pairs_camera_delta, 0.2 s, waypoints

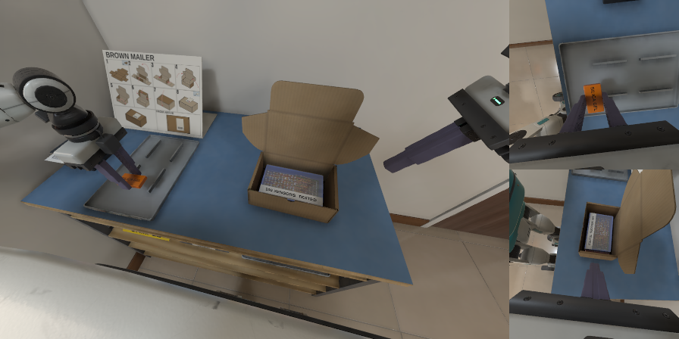R 288 -10 353, -41 48 78, 28 -75 60, 0. L -362 27 494, 0 63 78, 15 -77 62, 39. Base. Head 12 50. Camera 477, 0 -64 -77

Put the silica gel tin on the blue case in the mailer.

R: position x=+0 y=+0 z=+0 | L: position x=+50 y=-10 z=-2 rotation rx=+0.0 ry=+0.5 rz=+0.1 grip=-6
